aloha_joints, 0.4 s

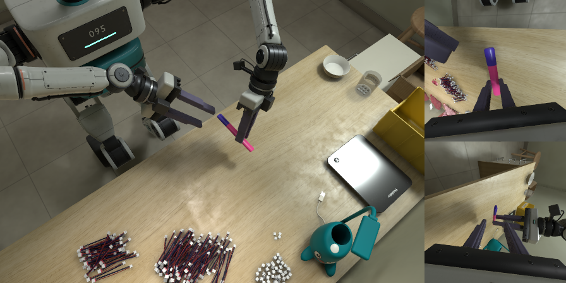R joints 127 16 -118 112 -119 28 -32, 494 117 159, 51 62 -60, 16 62 77, 52. L joints -58 142 50 79 136 -58 39, 583 193 92, 17 -38 -91, -24 88 -42, 22. Torso joints 187. Camera 862 -144 885, -36 28 -89, 60 80 1
[-1.020, 2.479, 0.870, 1.378, 2.366, -1.018, 0.674, 0.17, 2.210, 0.282, -2.058, 1.956, -2.074, 0.488, -0.556, 0.40, 0.187]

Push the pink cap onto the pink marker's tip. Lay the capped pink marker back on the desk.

[-0.973, 2.476, 0.823, 1.514, 2.202, -0.952, 0.567, 0.00, 2.272, 0.339, -2.086, 1.994, -1.993, 0.455, -0.623, 0.40, 0.185]
